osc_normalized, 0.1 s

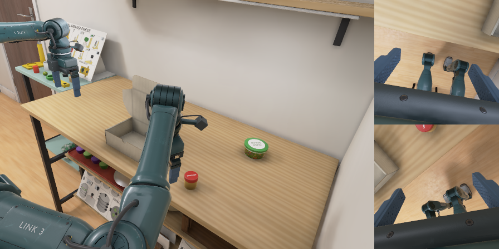R 425 -360 169, 19 17 -97, -43 -87 -23, 110. L 473 146 205, 0 0 -100, 0 -100 0, 110. Base. Camera 19 -691 597, 72 47 -51, 59 -81 8

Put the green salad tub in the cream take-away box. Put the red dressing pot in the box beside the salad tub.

[0.018, 0.031, 0.020, -0.049, -0.006, 0.026, -1.00, 0.000, 0.000, 0.000, 0.000, 0.000, 0.000, -1.00, 0.000, 0.000, 0.000]
